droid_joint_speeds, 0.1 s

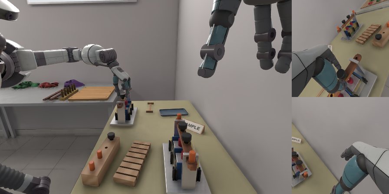R joints 23 110 19 91 105 -64 8, 679 -611 430, 0 0 -100, 100 0 0, 119, tips 21 -14 152, 30 130 154, 6 130 155. L joints 121 57 -90 121 84 -55 13, 644 109 175, -1 0 -100, -59 81 1, 24, tips 22 -27 153, 22 -89 155, 9 -55 93. Torso joints 405. Base. Camera 446 -784 461, 35 88 -32, 93 -37 -2

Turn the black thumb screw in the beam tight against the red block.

[0.01, 0.00, 0.00, -0.01, 0.00, -0.01, -0.01, 0.00, 0.000, 0.000, 0.000, 0.000, 0.000, 0.000, 0.000, 0.000, 0.000, -0.29, -0.13, 0.37, 0.30, -1.04, -0.85, 1.86, 0.80, 0.000, 0.000, 0.000, 0.000, 0.000, 0.000, 0.000, 0.000, 0.000, -0.004, 0.000, 0.000, 0.00]
